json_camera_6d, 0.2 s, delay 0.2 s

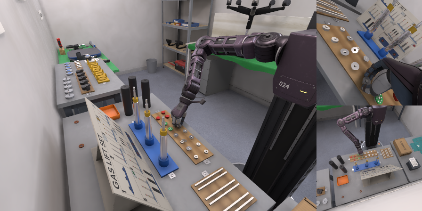R 111 101 844, 2 84 54, -72 39 -57, 17, tips 12 24 104, 20 53 106, 5 53 105, -8 34 53, -18 33 49. Base. Camera 561, -2 -84 -54
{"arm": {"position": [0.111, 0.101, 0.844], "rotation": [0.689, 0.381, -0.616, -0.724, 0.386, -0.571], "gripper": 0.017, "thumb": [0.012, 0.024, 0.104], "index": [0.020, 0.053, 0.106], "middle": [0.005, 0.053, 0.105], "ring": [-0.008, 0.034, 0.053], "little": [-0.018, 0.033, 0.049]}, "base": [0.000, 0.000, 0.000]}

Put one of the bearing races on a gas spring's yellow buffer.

{"arm": {"position": [0.098, 0.059, 0.818], "rotation": [0.689, 0.381, -0.616, -0.724, 0.386, -0.572], "gripper": 0.002, "thumb": [0.013, 0.030, 0.103], "index": [0.019, 0.049, 0.105], "middle": [0.005, 0.051, 0.104], "ring": [-0.008, 0.034, 0.051], "little": [-0.017, 0.033, 0.046]}, "base": [0.000, 0.000, 0.000]}
